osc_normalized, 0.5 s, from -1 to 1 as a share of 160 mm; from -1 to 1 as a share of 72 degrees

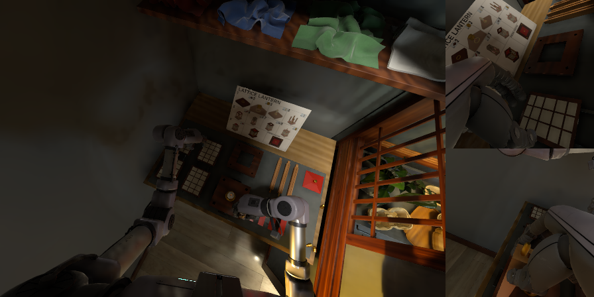R 199 -73 252, -32 12 -94, 28 96 3, 16, tips 14 30 124, 22 61 125, 5 61 124, -12 43 56, -28 40 50. L 502 180 194, 0 0 -100, -50 87 0, 42, tips 14 -18 125, 23 -76 125, 5 -76 125, -11 -40 66, -27 -38 59. Base. Camera 215 7 949, 36 5 -93, 13 -99 0

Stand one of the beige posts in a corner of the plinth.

[0.004, 0.006, -0.022, -0.026, 0.009, 0.000, 0.99, 0.007, 0.004, -0.005, 0.000, 0.000, 0.000, 0.000, 0.000, 0.000, 0.000, 0.000, 0.000, 0.000, 0.000, 0.000, 0.000, 0.000, 0.000, 0.000, 0.000, 0.000, 0.11, 0.000, 0.000, 0.000, 0.000, 0.000, 0.000, 0.000, 0.000, 0.000, 0.000, 0.000, 0.000, 0.000, 0.000, 0.000, 0.000, 0.000, 0.000]
